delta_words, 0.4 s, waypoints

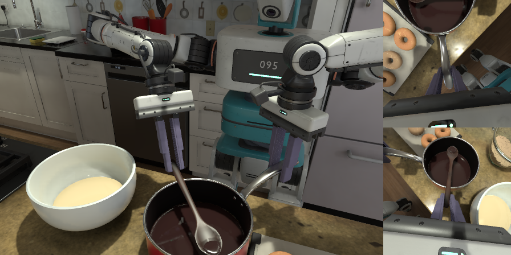R -37 390 514, 17 89 -43, -93 0 -37, 17. L 199 385 488, 0 100 0, -50 0 87, 26. Camera 496, 0 49 87, 100 -1 0

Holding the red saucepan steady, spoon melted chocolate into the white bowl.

R right 3 up 6 near 8 tipaway 8 tipleft 3 close 17 L right 0 tipaway 0 close 26
